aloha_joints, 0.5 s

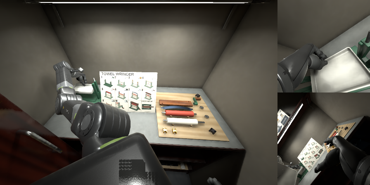R joints -31 12 -2 139 -86 58 -162, 197 -20 182, -28 96 6, 96 27 3, 96, tips 15 -12 123, 21 106 124, 4 106 125, -13 107 122, -28 104 102. L joints 131 128 -73 48 55 -77 -30, -96 863 113, 0 -6 -100, -48 -87 6, 0, tips 15 -40 124, 24 -51 126, 6 -51 125, -10 -43 56, -22 -42 51. Torso joints 388. Base. Head 63 41. Camera 24 79 588, 34 67 -66, 89 -45 0
[2.281, 2.234, -1.275, 0.839, 0.956, -1.335, -0.520, 0.00, 0.015, -0.040, 0.124, 0.024, -0.051, 0.126, 0.006, -0.051, 0.125, -0.010, -0.043, 0.056, -0.022, -0.042, 0.051, -0.538, 0.209, -0.041, 2.420, -1.507, 1.016, -2.828, 1.00, 0.015, -0.012, 0.123, 0.021, 0.106, 0.124, 0.004, 0.106, 0.125, -0.013, 0.107, 0.122, -0.028, 0.104, 0.102, 0.388, 0.000, 0.000, 0.000, 1.100, 0.720]

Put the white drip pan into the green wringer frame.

[2.393, 2.268, -1.377, 0.756, 0.948, -1.215, -0.600, 0.00, 0.022, -0.081, 0.099, 0.017, -0.028, 0.114, 0.004, -0.032, 0.113, -0.010, -0.044, 0.056, -0.022, -0.042, 0.051, -0.539, 0.209, -0.040, 2.420, -1.505, 1.016, -2.829, 1.00, 0.015, -0.012, 0.123, 0.021, 0.106, 0.124, 0.004, 0.106, 0.125, -0.013, 0.107, 0.122, -0.028, 0.104, 0.102, 0.388, 0.000, 0.000, 0.000, 1.099, 0.720]
